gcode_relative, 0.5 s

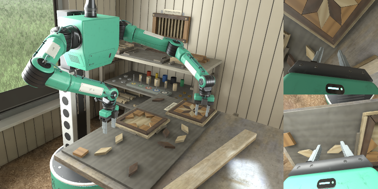R 412 -249 799, 0 1 -100, -8 100 1, 66. L 750 205 817, 0 0 -100, 90 44 0, 50. Base. Camera 1193 -1166 1511, -50 78 -39, 83 56 5

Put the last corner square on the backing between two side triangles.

T1 G91 G1 X-13.8 Y-119.0 Z-0.6 A0.1 B0.2 C1.3 S65.9
T2 G91 G1 X-0.1 Y-0.3 Z0.1
